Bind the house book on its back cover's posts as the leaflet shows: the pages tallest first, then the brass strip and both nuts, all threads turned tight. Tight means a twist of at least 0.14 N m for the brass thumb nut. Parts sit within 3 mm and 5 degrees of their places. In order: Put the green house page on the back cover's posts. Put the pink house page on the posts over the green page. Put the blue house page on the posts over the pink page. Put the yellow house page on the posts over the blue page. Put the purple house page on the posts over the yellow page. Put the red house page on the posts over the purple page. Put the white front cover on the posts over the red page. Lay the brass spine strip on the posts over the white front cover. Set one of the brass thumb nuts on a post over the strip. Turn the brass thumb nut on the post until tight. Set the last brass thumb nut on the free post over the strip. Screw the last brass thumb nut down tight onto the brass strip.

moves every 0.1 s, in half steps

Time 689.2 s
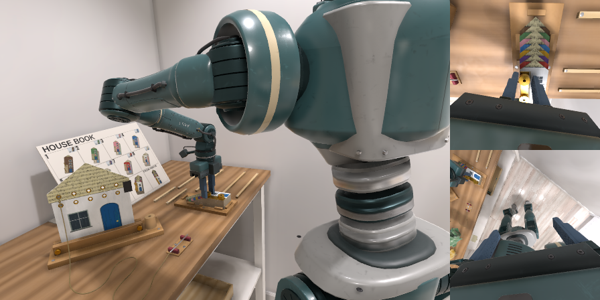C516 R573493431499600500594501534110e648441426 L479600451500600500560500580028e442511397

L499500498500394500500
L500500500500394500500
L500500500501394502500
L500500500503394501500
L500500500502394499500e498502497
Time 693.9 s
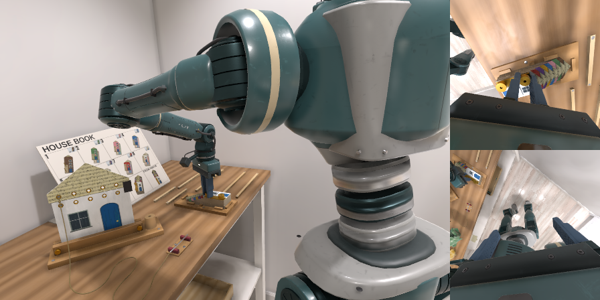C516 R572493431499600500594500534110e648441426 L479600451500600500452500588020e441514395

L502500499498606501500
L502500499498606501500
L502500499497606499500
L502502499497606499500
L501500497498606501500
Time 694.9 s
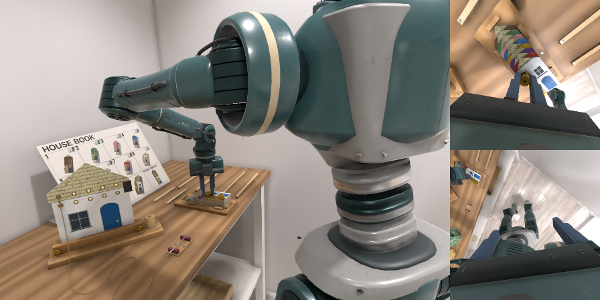C516 R572493431499600500594501534110e648441425 L479600452500600500599500512020e442510397

L501500497498600501500
L501500497498564501500
L499500498498522501510
L498502497498504501508
hold
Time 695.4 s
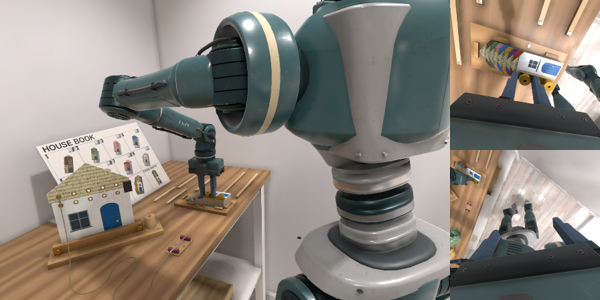C516 R572493431499600500594500534110e648441425 L479600451500600500593500464029e442510397

hold
L500500500500498500500
hold
hold
L500500500500456500500e500494500
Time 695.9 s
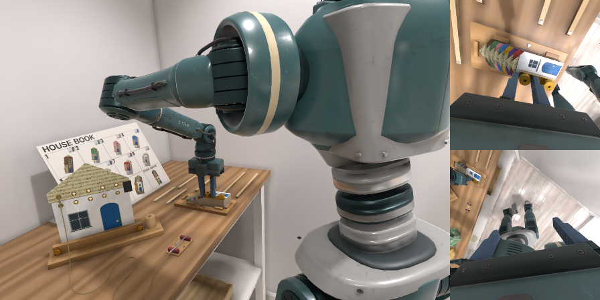C516 R572493431499600500594500534110e648441425 L479600451500600500594500465028e442510397

L500500500500412500500
L501500502502396499500
L500500500503394501500
L500500500501394502500
L500500500500394500500
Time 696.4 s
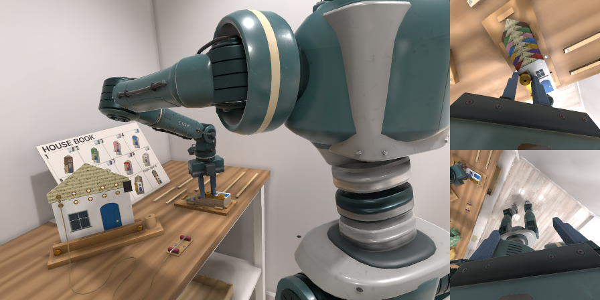C516 R572493431499600500594500534110e648441426 L479600451500600500586500551028e442511397

L500500500502394499500
L500500500502394499500e499502498
L500500500500394500500
L501500502500394500500
L500500500503394501500
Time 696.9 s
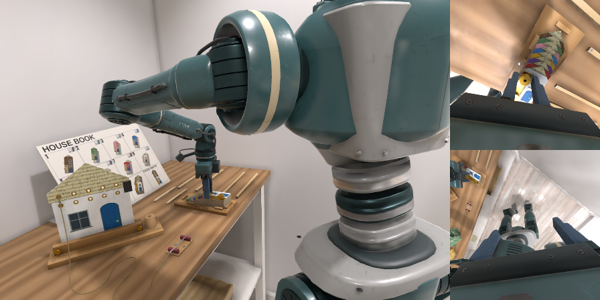C516 R573493431499600500594501534110e648441426 L480600451500600500505500600028e442513396

L499500498501394502500
L500500500500396500500
L501500502502396499500
L500500500502394499500e498502497
L500500500500394500500
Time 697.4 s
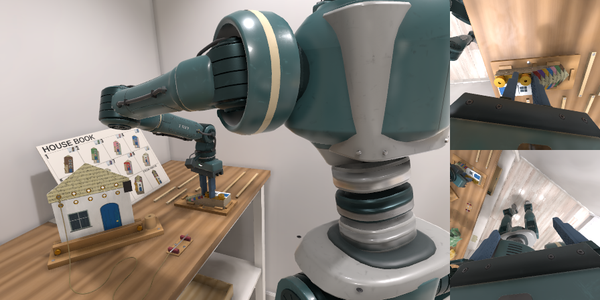C516 R572493431499600500594501534110e648441426 L479601451500600500420500559028e441515395

L498498501501396502500
L500500500501396502500
L500500500502394499500
L500502500502394499500
L500500500500396500500
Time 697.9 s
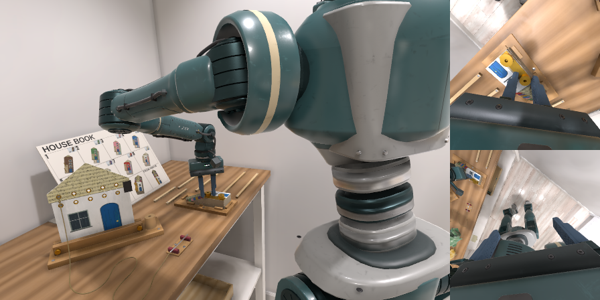C516 R572493431499600500594500534110e648441426 L479600451500600500406500466028e441518394

L502500499500394500500e500502500
L500500500500394500500
L501498502501396502500
L500500500501394502500
L500500500502394499500
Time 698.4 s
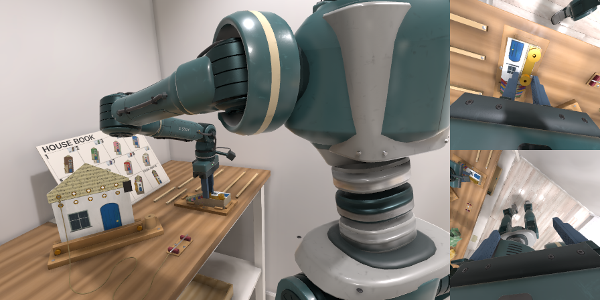C516 R572493431499600500594501534110e648441426 L479600451500600500476500403028e441520393

L500502500502394499500
L500500500500402500500
L500500500500438500500
L500500500500478500500
L500500500
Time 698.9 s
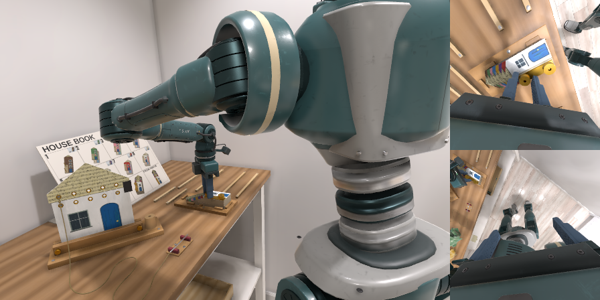C516 R572493431499600500594501534110e648441426 L479600451500600500541500409028e441522392

L500500500500500500486
hold
hold
hold
hold
hold
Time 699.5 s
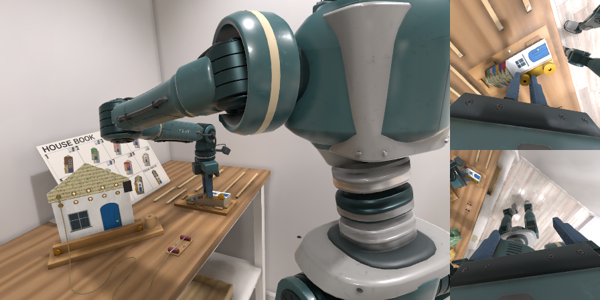C516 R572493431499600500594500534110e648441426 L479600451500600500541500409020e441522392

L500500500500508500490
L500500500500544500500e500490504
L500500500500582500500
L500500500500602500500
L500500500498604501500
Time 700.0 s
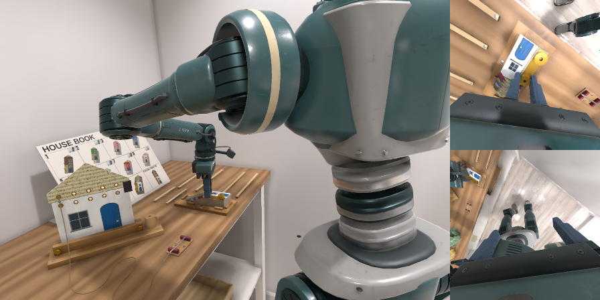C516 R572493431499600500594500534110e648441426 L479600451500600500482500402020e441521393

L500500500498606501500
L500500500498608501500e501484509
L500500500500604500500
L500500500498604501500
L500500500498606501500
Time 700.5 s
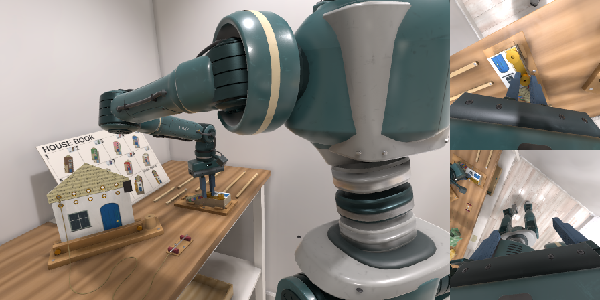C516 R572493431499600500594501534110e648441426 L479600451500600500408500460020e441518394

L500500500498608501500
L500502500500604500500
L500502500498606501500
L502500499498606501500e502486508
L502500499498604501500
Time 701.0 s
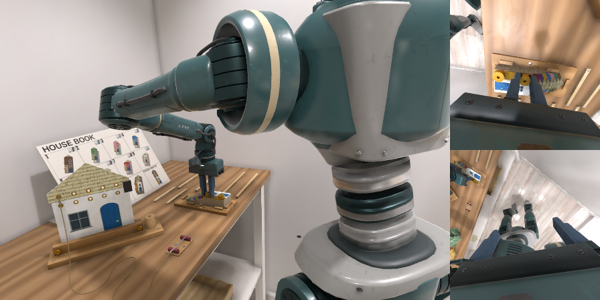C516 R572493431499600500594500534110e648441426 L479600451500600500416500555020e441515395

L500500500500604500500
L500500500500604500500
L502500499498606501500
L502500499498606501500
L502500499497606499500e501486506
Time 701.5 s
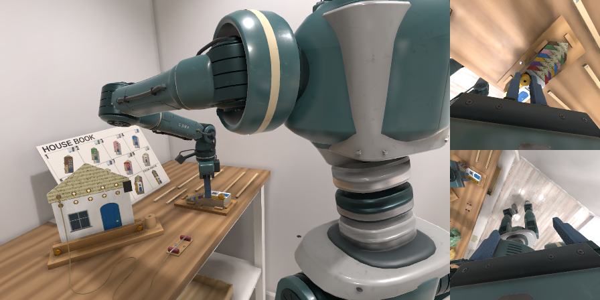C516 R572493431499600500594500534110e648441426 L479600451500600500499500600020e442514396

L502500499497606499500
L502500499498606501500
L501500497498606501500
L501500497498606501500
L501500497497606499500
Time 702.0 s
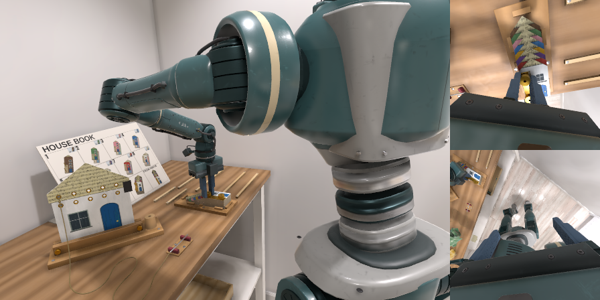C516 R572493431499600500594501534110e648441426 L479600452500600501583499556020e442511397

L501500497496606500500
L501500497497604502500e505490509
L501500497498606501500
L501500497498600501500
L499500498498560501500
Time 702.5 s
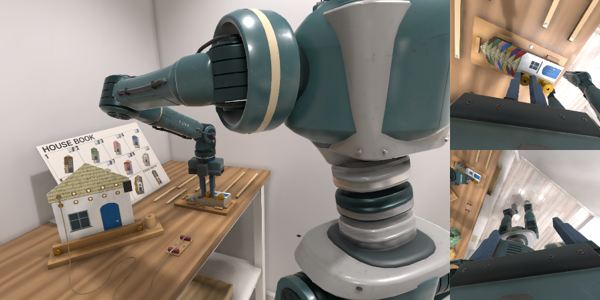C516 R572493431499600500594500534110e648441426 L479600451500600500595500468020e442510398

L499500498498522501510
L499500498498504501508
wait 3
L500500500
hold
hold
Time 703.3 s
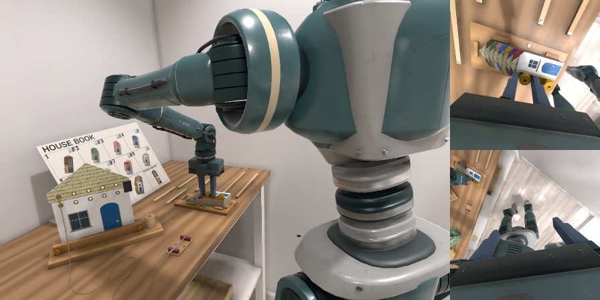C516 R572493431499600500594501534110e648441426 L479600451500600500594500465028e442510398

L500500500502456499500
L500500500502412499500
L500502500500396500500e500502500
L500500500500394500500
L501500502501396502500
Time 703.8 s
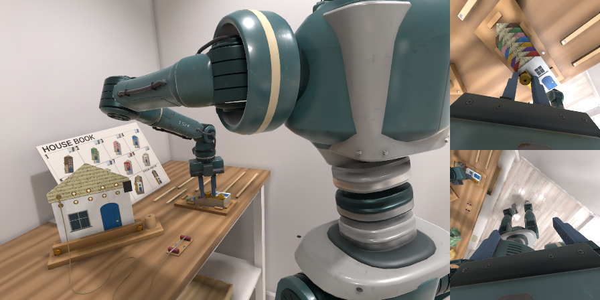C516 R573493431499600500594501534110e648441426 L479600451500600500594500534028e442511397

L500500500501396502500
L500500500502394499500
L500500500502394499500
L500500500502394499500e499502498
L500500500500396500500
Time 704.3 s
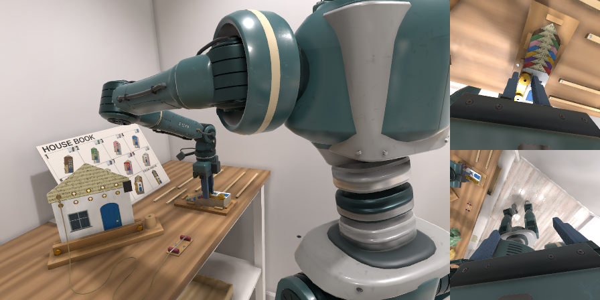C516 R572493431499600500594500534110e648441426 L479601451500600500524500597028e442512396

L500500500500396500500
L500500500501396502500
L500500500501394502500
L500500500502394499500
L500500500502394499500
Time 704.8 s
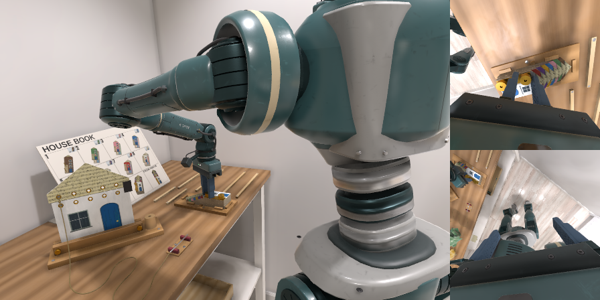C516 R573493431499600500594501534110e648441426 L479600451500600500433500574028e442515395

L500500500500394500500e500502500
L500500500501394502500
L500500500501394502500
L500500500502396499500
L500500500502394499500
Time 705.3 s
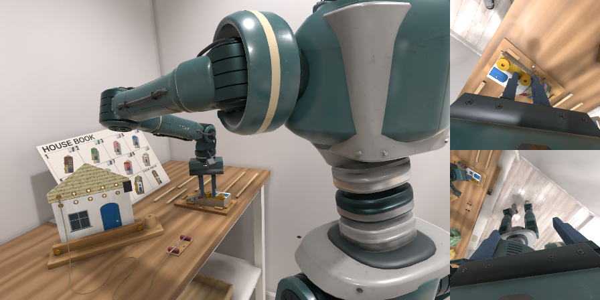C516 R573493431499600500594501534110e648441426 L479600451500600500401500485028e441517394

L500500500500394500500
L500500500500396500500
L500500500501396502500e501506497
L500500500501394502500
L501500502502394499500
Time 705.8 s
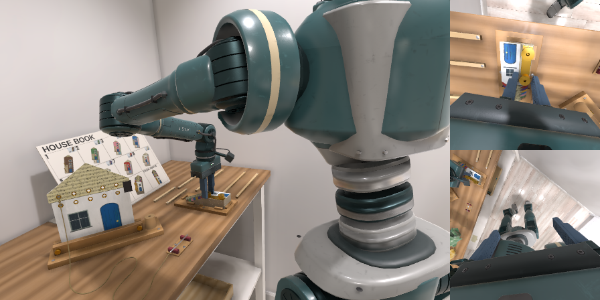C516 R572493431499600501594500534110e648441426 L479600451500600500457500410028e441519393

L500502500502394499500
L500500500500394500500e501508497
L502500499500400500500
L500500500500438500500
hold
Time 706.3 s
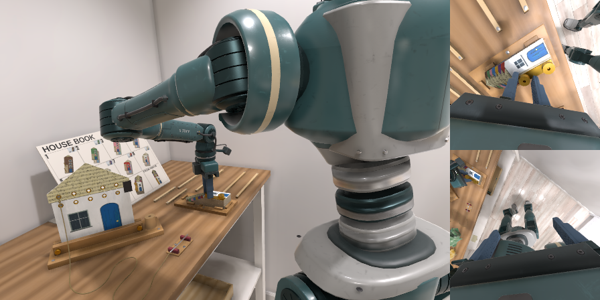C516 R573493431499600500594500534110e648441426 L479601451500600500540500408028e441522392

hold
L500500500500500500486
hold
hold
hold
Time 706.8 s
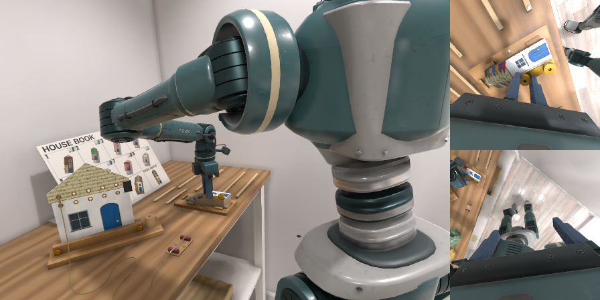C516 R572493431499600500594501534110e648441426 L479601451500600500541500409020e441522392

hold
hold
L500500500500508500490
L500500500500546500500
L500500500500586500500
L500500500500604500500e499484505
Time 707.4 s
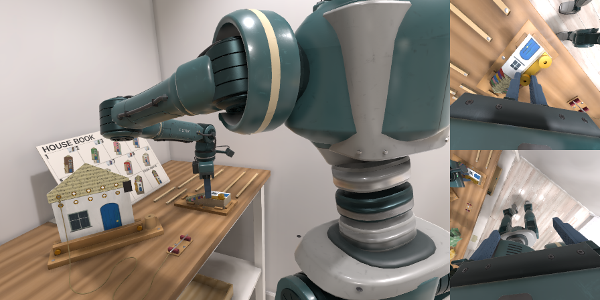C516 R573493431499600500594500534110e648441426 L479601451500600500500500400020e441521392

L500500500500608500500
L500500500500608500500
L500500500498610501500
L500500500498610501500
L500500500498608501500
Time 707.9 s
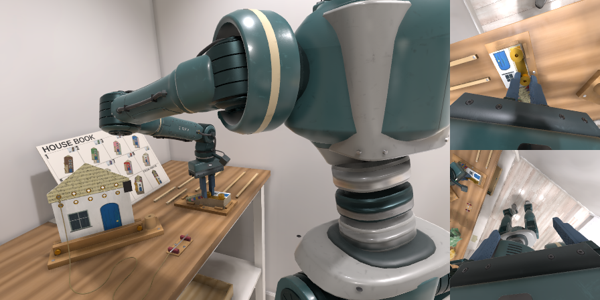C516 R572493431499600500594500534110e648441426 L479601451500600500415500448020e441518394

L500500500498608501500e500484507
L500500500498610501500
L500500500498610501500
L500500500498610501500
L500500500500608500500
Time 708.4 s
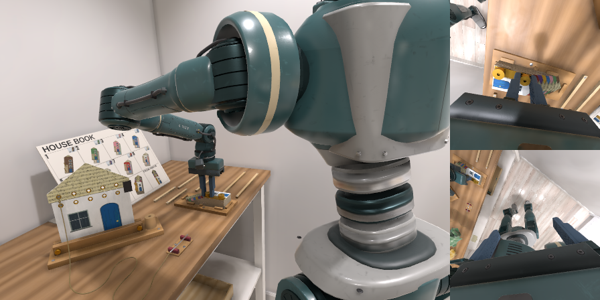C516 R572493431499600500594501534110e648441426 L479601451500600500410500544020e441516395

L500500500500610500500
L500500500498610501500e502486508
L500500500498608501500
L502500499498610501500
L502500499498610501500
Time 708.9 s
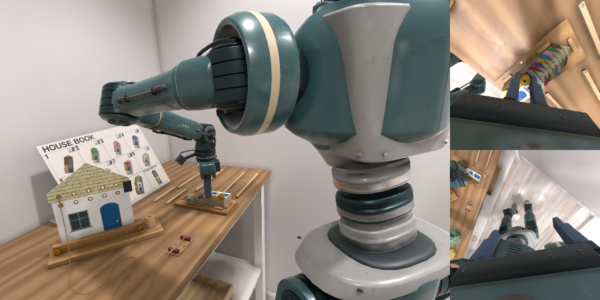C516 R572493431499600500594500534110e648441426 L479601451500600500491500600020e442513396

L501500497498612501500
L501500497498610501500
L501500497497610499500e504490507
L501500497497604499500
L499500498498566501500
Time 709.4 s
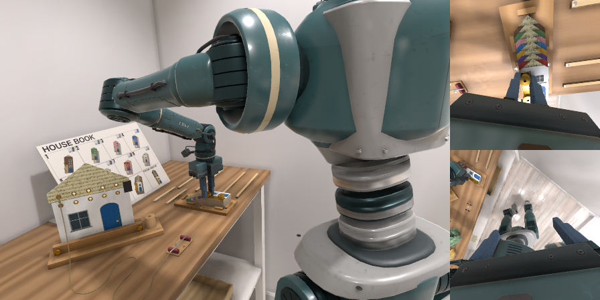C516 R572493431499600500594500534110e648440426 L479601451500600500576500565020e442511397

L502500499500526500500
hold
hold
L502500499498536501500
L500500500498568501500
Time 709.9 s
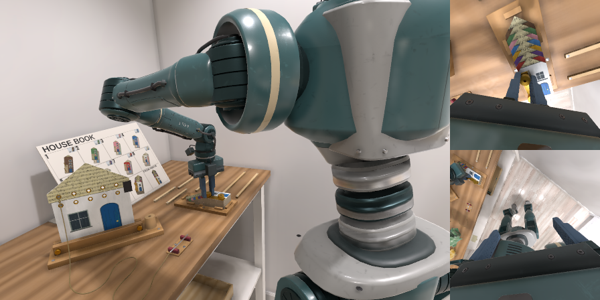C516 R572493431499600500594500534110e648441426 L479601451500600500588500547020e442511397

L502500499500554500500
L502500499500522500500
hold
hold
L500500500500538500500
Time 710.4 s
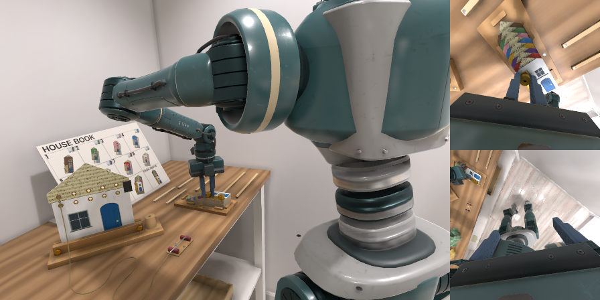C516 R572493431499600500594500534110e648441426 L479601451500600500596500528020e442511397

L500500500498570501500
L502500499498552501500
hold
L502500499500504500500
hold
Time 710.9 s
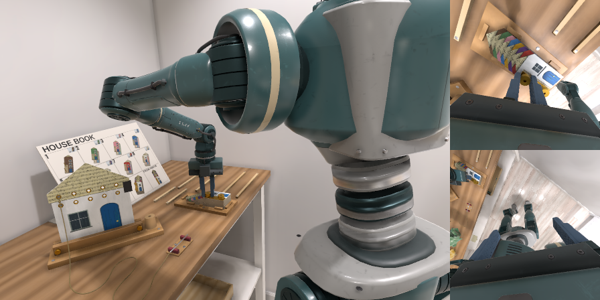C516 R572493431499600500594500534110e648441426 L479601451500600500600500498020e442510397

hold
L500500500500538500500
L500500500498570501500
L500500500498554501500e504494507
hold
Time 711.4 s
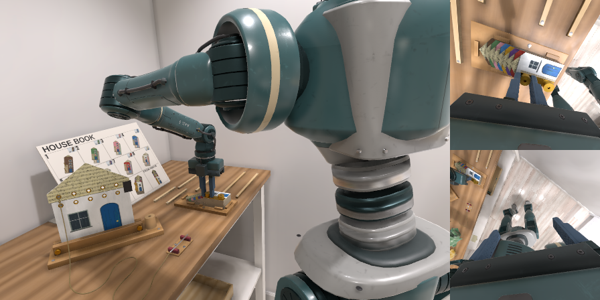C516 R572493431499600500594500534110e648440426 L479601451500600500594500465020e442510398

L502500499500504500500
hold
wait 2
L500500500500500500510
L500500500500500500508
hold
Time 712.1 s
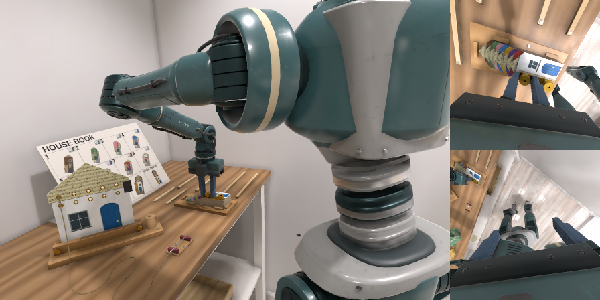C516 R572493431499600500594500534110e648440426 L479601451500600500593500464028e442510398

hold
hold
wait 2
L500500500500456500500
L500500500500412500500
L500502500500396500500
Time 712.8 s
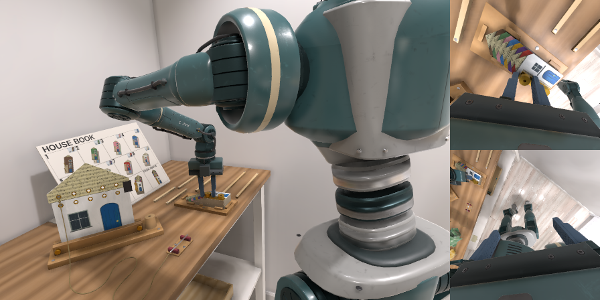C516 R572493431499600500594500534110e648440426 L479601451500600500600500505028e442510397

L500502500502396499500e501504502
L500500500503394501500
L499500503501394502500
L501502502500394500500
L500502500502402499500
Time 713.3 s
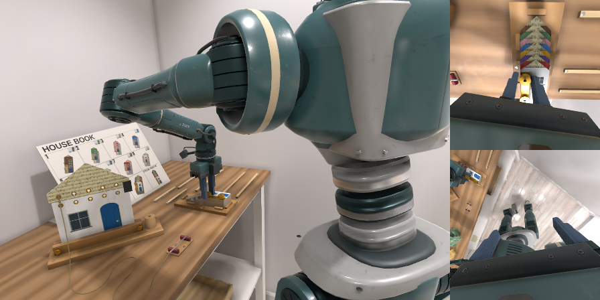C516 R572493431499600500594501534110e648441426 L479601451500600499560501580028e442512397

L500500500502438499500
L500500500500478500500
L500500500
L500500500500500500486
hold
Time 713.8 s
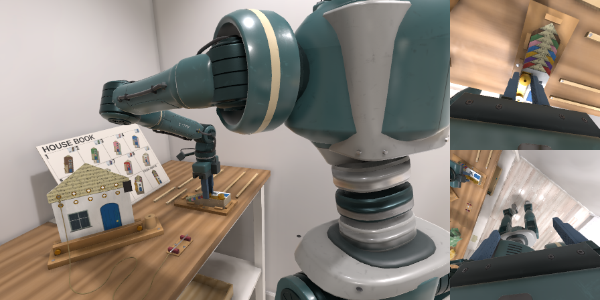C516 R572493431499600500594500534110e648441426 L479601451500600500535500594021e442513396

hold
hold
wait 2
L499500498500506500490
L499500498500538500500
L502500499500572500500
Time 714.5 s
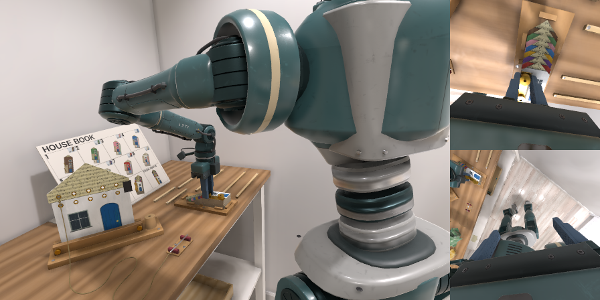C516 R572493431499600500594500534110e648441426 L479601451500600500551500586021e442513396

L502500499498590501500e501486506
L502500499498586501490
L502500499498556501490
L502500499498522501490
hold
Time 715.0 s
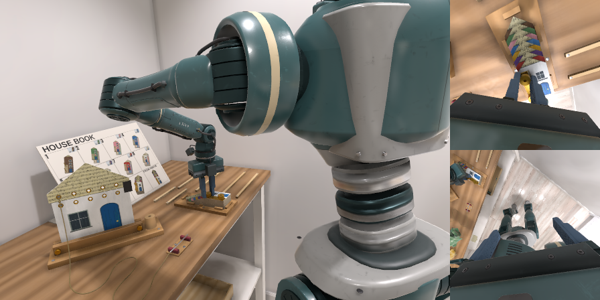C516 R572493431499600500594501534110e648441426 L479601451500600500586500551021e442511397

hold
hold
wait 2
L500502500500544500500
L500502500500580500500
L500500500498560501500
